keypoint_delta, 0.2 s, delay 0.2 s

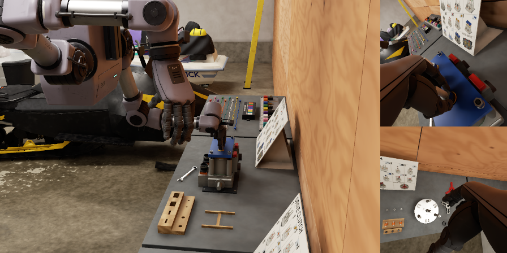R -56 301 894, -36 89 29, 61 46 -64, 96, tips 15 -12 123, 26 105 124, 5 106 125, -16 106 122, -40 102 103. L 125 755 1858, 0 100 0, -27 0 -96, 14, tips 15 -31 124, 22 -62 126, 5 -60 124, -11 -40 63, -27 -38 57. Base. Camera 1753, -1 33 94, 100 2 0

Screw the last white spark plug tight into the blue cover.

R500500500t500500500 L500499500492500525511500474t502487496i499510497m500503498r500500495l500500498 B500500500
